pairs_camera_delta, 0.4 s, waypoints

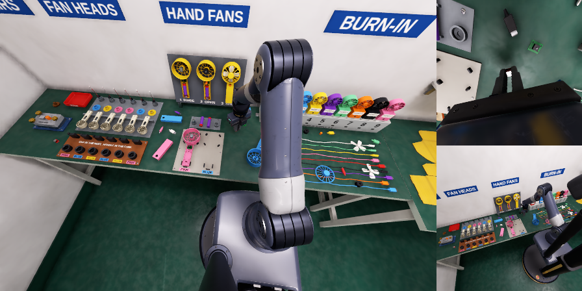R 101 -95 859, 0 49 87, 87 -43 24, 12. Base. Camera 743, 0 -49 -87

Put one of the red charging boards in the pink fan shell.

position x=-50 y=+15 z=-55 rotation rx=+0.1 ry=+4.0 rz=+6.9 grip=-3 | base forward=+0 left=+0 turn_left=+0.0
